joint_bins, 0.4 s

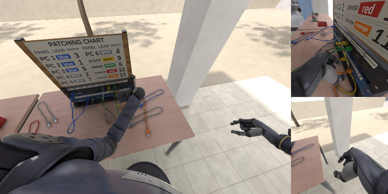R joints -12 41 25 118 73 -69 25, 448 -336 992, 9 64 -77, 99 -14 0, 17, tips 15 25 124, 15 69 126, 6 43 74, -10 40 66, -22 39 60. L joints 16 3 -11 99 -49 -106 127, 532 337 914, 56 34 -76, 51 -86 0, 19, tips 15 -23 125, 15 -71 126, 6 -44 73, -10 -40 64, -22 -39 58. Torso joints 754. Base. Head 18 50. Camera 123 24 1461, 61 20 -76, 31 -95 0

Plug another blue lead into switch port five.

128 128 128 128 128 128 128 44 128 128 128 128 128 128 128 128 128 128 128 128 128 128 128 110 142 127 174 149 140 90 46 128 128 128 128 129 128 128 128 129 128 128 129 129 128 129 128 128 128 128 128 128
